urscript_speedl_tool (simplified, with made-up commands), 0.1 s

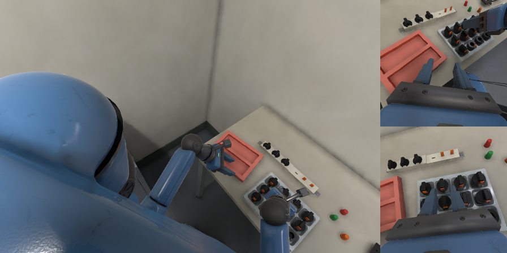R 373 743 206, 56 72 41, 59 0 -81, 33. L 169 705 313, 73 68 -8, -11 0 -99, 49. Base. Camera 1603, 0 80 59, 100 0 0

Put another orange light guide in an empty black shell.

right: speedl(in_tool([0.201, 0.022, 0.180, 0.00, 0.00, 0.00]), a=5)
right: rq_move(166)
left: speedl(in_tool([0.000, 0.000, 0.000, 0.00, 0.00, 0.00]), a=5)
left: rq_move(121)
set_base([0.000, 0.000, 0.00])
